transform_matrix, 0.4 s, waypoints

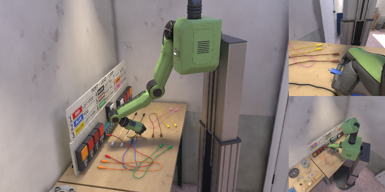R 270 -288 40, -29 -47 -83, -85 52 0, 2, tips 18 34 106, 19 57 108, 7 44 67, -10 41 59. Base. Camera 553 1116 877, -21 -90 -39, -97 24 -4
matrix: -0.434 -0.853 -0.289 0.270 -0.712 0.521 -0.470 -0.288 0.551 0.002 -0.834 0.040; gripper: 0.002; thumb: 0.018 0.034 0.106; index: 0.019 0.057 0.108; middle: 0.007 0.044 0.067; ring: -0.010 0.041 0.059
base: 0.000 0.000 0.000

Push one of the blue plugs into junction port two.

matrix: -0.464 -0.841 -0.278 0.274 -0.686 0.539 -0.488 -0.291 0.561 -0.036 -0.827 0.042; gripper: 0.000; thumb: 0.018 0.036 0.104; index: 0.019 0.053 0.106; ring: -0.010 0.042 0.059
